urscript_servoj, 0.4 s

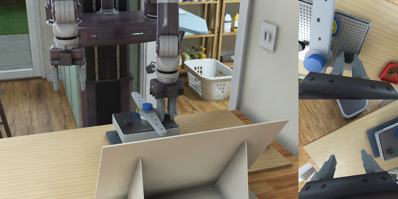R joints 4 15 37 102 0 26 9, 398 -216 1085, 0 0 -100, 22 97 0, 70. L joints -16 46 30 72 -1 31 23, 495 66 991, 1 1 -100, -11 99 1, 24. Torso joints 892. Base. Camera 1502 -314 1519, -87 28 -40, 30 95 2
servoj([0.0778, 0.2612, 0.6525, 1.7800, -0.0057, 0.4466, 0.1540]) # right
rq_move(65) # right
servoj([-0.2793, 0.8099, 0.5248, 1.2571, -0.0141, 0.5431, 0.4034]) # left
rq_move(189) # left
set_torso([0.892])
set_base([0.000, 0.000, 0.0000])

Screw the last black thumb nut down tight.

servoj([-0.2752, 0.8091, 0.5245, 1.2598, -0.0037, 0.5389, -0.4076]) # left
rq_move(255) # left
